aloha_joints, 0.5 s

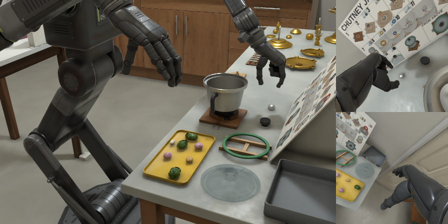R joints 51 76 -25 117 -107 86 -148, 425 -379 320, 0 0 -100, 100 0 0, 96, tips 15 -12 123, 21 106 124, 4 106 125, -13 107 122, -28 104 102. L joints 89 40 -109 92 51 -52 71, 569 188 104, -1 0 -100, -100 0 1, 27, tips 15 -17 124, 15 -76 125, 6 -43 74, -10 -40 66, -22 -39 60. Torso joints 340. Base. Camera 766 -984 584, -40 80 -46, 90 44 -3
[1.552, 0.692, -1.903, 1.599, 0.897, -0.907, 1.245, 0.28, 0.015, -0.017, 0.124, 0.015, -0.076, 0.125, 0.006, -0.043, 0.074, -0.010, -0.040, 0.066, -0.022, -0.039, 0.060, 0.882, 1.327, -0.436, 2.048, -1.876, 1.503, -2.576, 1.00, 0.015, -0.012, 0.123, 0.021, 0.106, 0.124, 0.004, 0.106, 0.125, -0.013, 0.107, 0.122, -0.028, 0.104, 0.102, 0.340, 0.000, 0.000, 0.000]

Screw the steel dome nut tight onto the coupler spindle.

[1.444, 0.644, -1.894, 1.493, 0.786, -0.889, 1.356, 0.28, 0.015, -0.018, 0.124, 0.015, -0.076, 0.125, 0.006, -0.044, 0.073, -0.010, -0.040, 0.066, -0.021, -0.039, 0.060, 0.882, 1.328, -0.435, 2.048, -1.875, 1.503, -2.576, 1.00, 0.015, -0.012, 0.123, 0.021, 0.106, 0.124, 0.004, 0.106, 0.125, -0.013, 0.107, 0.122, -0.028, 0.104, 0.102, 0.340, 0.000, 0.000, 0.000]
